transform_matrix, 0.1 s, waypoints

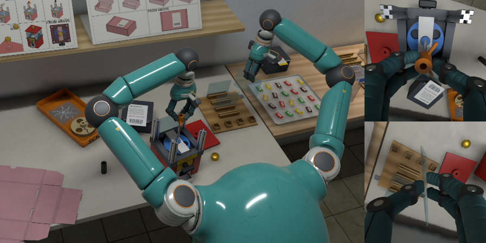R 535 -228 293, -3 6 -100, -52 85 7, 0, tips 0 -8 145, 12 7 146, -12 7 146. L 432 90 267, -2 -3 -100, -21 98 -2, 13, tips 0 15 145, 12 -16 147, -12 -14 147. Base. Camera -531 587 1318, 63 -33 -70, -36 -93 12
right matrix: -0.855 -0.517 -0.034 0.535 -0.518 0.853 0.059 -0.228 -0.001 0.068 -0.998 0.293; gripper: 0.000; thumb: 0.000 -0.008 0.145; index: 0.012 0.007 0.146; middle: -0.012 0.007 0.146
left matrix: -0.978 -0.208 -0.022 0.432 -0.207 0.978 -0.026 0.090 0.027 -0.021 -0.999 0.267; gripper: 0.013; thumb: 0.000 0.015 0.145; index: 0.012 -0.016 0.147; middle: -0.012 -0.014 0.147
base: 0.000 0.000 0.000

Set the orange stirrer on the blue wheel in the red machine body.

right matrix: -0.858 -0.512 -0.035 0.534 -0.513 0.856 0.056 -0.228 0.002 0.066 -0.998 0.293; thumb: 0.000 0.007 0.138; index: 0.012 -0.004 0.141; middle: -0.012 -0.007 0.139
left matrix: -0.978 -0.208 -0.014 0.432 -0.207 0.978 -0.020 0.090 0.018 -0.016 -1.000 0.257; gripper: 0.001; thumb: 0.000 0.008 0.142; index: 0.012 -0.008 0.144; middle: -0.012 -0.009 0.144
